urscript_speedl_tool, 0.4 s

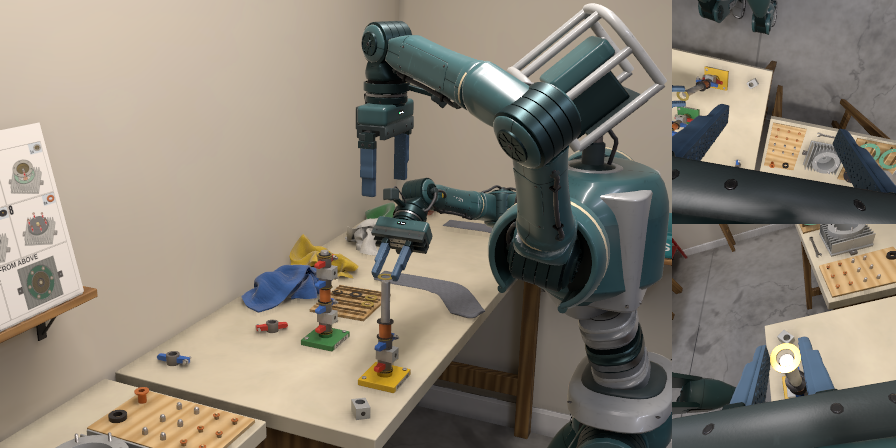R 96 551 1507, -37 57 -73, -89 0 46, 31. L 75 297 1229, 0 100 0, -46 0 -89, 110. Base. Camera 1605, 0 29 96, 100 0 0

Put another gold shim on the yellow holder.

speedl(in_tool([-0.022, -0.001, 0.017, 0.00, 0.00, 0.00]), a=5) # right
rq_move(190) # right
speedl(in_tool([0.000, 0.000, 0.000, 0.00, 0.00, 0.00]), a=5) # left
rq_move(0) # left
set_base([0.000, 0.000, 0.000])
